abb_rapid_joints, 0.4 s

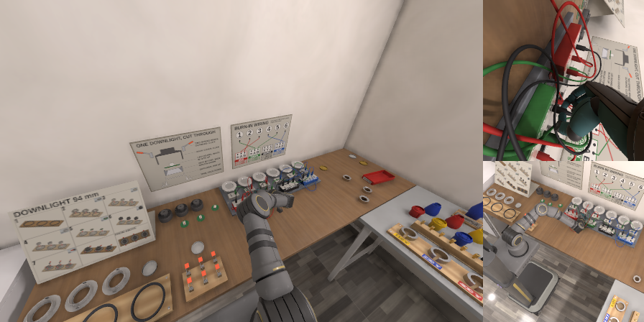R joints 6 78 -51 80 -40 -78 -8, 602 -271 55, 77 -36 -53, 48 87 10, 0, tips 11 30 90, 15 47 92, 6 38 53. Torso joints 566. Base. Camera 20 122 756, 75 -34 -57, -42 -91 0
MoveAbsJ [6.4,77.7,-50.7,80.3,-40.2,-77.8,-7.5], vmax, fine, tool0;
g_MoveTo 0.0;
Set_thumb [11.4,30.1,89.9];
Set_index [15.5,46.6,91.6];
Set_middle [5.7,38.3,52.7];
Set_torso [566.2];
Set_base [0.0,0.0,0.0];

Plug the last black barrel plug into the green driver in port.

MoveAbsJ [5.4,76.5,-51.1,82.6,-40.7,-78.2,-7.8], vmax, fine, tool0;
g_MoveTo 11.2;
Set_thumb [14.4,22.2,90.9];
Set_index [14.4,56.6,91.5];
Set_middle [5.2,37.8,60.0];
Set_base [0.0,0.2,0.0];
